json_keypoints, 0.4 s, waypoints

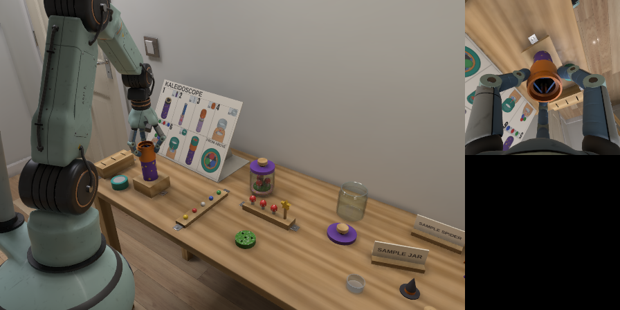R 349 198 161, -2 1 -100, -51 86 2, 50, tips 0 -30 145, 30 18 146, -28 18 145. Base. Camera -307 -690 745, 68 54 -50, 61 -79 -2
{"arm": {"points": [350.7, 196.2, 280.5, 366.7, 167.6, 159.9, 330.8, 227.6, 161.2], "thumb": [0.0, -30.1, 145.0], "index": [30.2, 17.7, 145.7], "middle": [-28.4, 18.4, 145.4]}, "base": [0.0, 0.0, 0.000]}

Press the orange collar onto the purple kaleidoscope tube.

{"arm": {"points": [350.7, 196.1, 280.2, 370.6, 160.6, 159.4, 326.5, 234.4, 161.0], "thumb": [0.0, -41.4, 145.7], "index": [37.5, 21.7, 146.4], "middle": [-36.2, 21.5, 146.1]}, "base": [-0.2, 0.1, 0.000]}
